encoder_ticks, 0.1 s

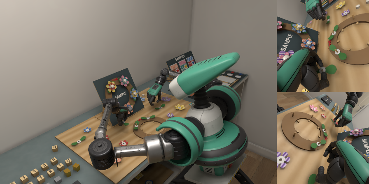R joints 84 61 -59 100 112 -80 -51, 507 -194 73, 0 2 -100, 3 100 2, 18, tips 17 24 106, 17 70 108, 6 43 74, -10 41 66, -21 39 59. L joints 96 52 -76 107 97 -62 -18, 526 85 63, 2 -1 -100, -35 94 -2, 7, tips 17 -30 106, 18 -61 108, 7 -44 71, -10 -41 64, -21 -39 58. Torso joints 147. Base. Camera -290 842 829, 60 -66 -45, -75 -67 -2
3002,2740,1382,3186,3322,1133,1463,18,17,24,106,17,70,108,6,43,74,-10,41,66,-21,39,59,3146,2641,1179,3261,3155,1348,1846,7,17,-30,106,18,-61,108,7,-44,71,-10,-41,64,-21,-39,58,147,0,0,2048

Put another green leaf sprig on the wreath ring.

3021,2686,1378,3085,3360,1010,1285,18,16,23,106,17,70,108,6,43,75,-10,41,65,-21,39,59,3153,2590,1168,3298,3138,1350,1890,7,17,-30,106,18,-60,107,7,-44,71,-10,-41,64,-21,-39,58,147,0,0,2048
